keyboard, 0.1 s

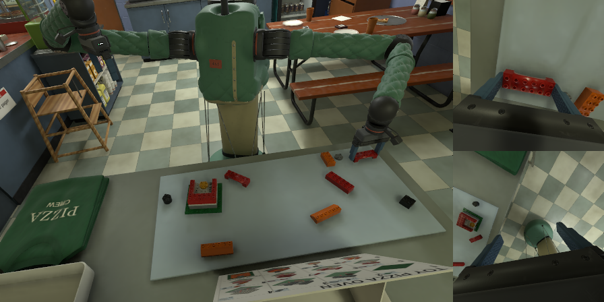R -447 329 818, 0 100 0, -73 0 68, 110. L 489 689 704, -1 100 0, -98 -1 -19, 94. Base. Camera 715, -5 66 75, 100 8 0

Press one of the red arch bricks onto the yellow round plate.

L> a5 r8 s1 x10
